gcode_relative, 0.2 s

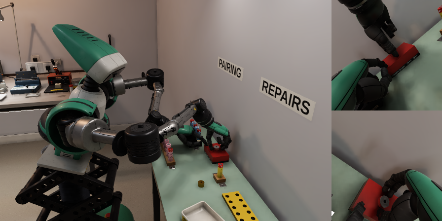R 627 -95 848, 0 -1 -100, 99 13 0, 32, tips 15 24 124, 24 73 125, 6 69 125, -10 41 64, -21 39 59. L 534 -42 815, 41 -3 -91, -91 3 -41, 0, tips 33 -78 95, 29 -110 121, 5 -40 64, -10 -38 59, -22 -38 54. Base. Camera 368 -998 1402, 5 92 -39, 100 -5 -1

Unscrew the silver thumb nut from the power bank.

T1 G91 G1 X-0.3 Y-0.4 Z0.1 A-0.2 B-0.3 C-22.7 S21.4
T1 M100 (thumb) 0.4 13.2 -2.0
T1 M100 (index) -1.3 -3.4 -0.8
T1 M100 (middle) 0.0 -5.1 -1.0
T1 M100 (ring) 0.1 -1.4 0.2
T1 M100 (little) 0.2 0.9 -0.8
